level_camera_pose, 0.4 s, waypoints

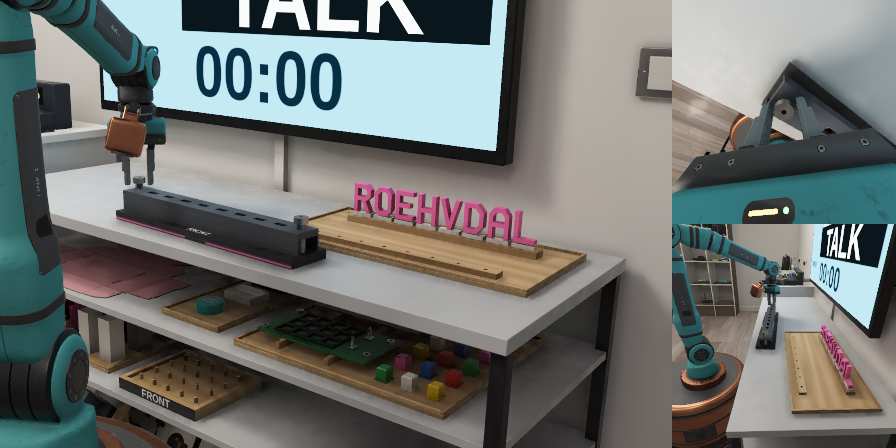R -393 334 1597, 0 100 0, 99 0 16, 34. Base. Camera 416, 1 25 97, 100 -3 0
R402583649500600500599500516034 B500500500

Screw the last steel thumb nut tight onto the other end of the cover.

R402583649500600500585500552034
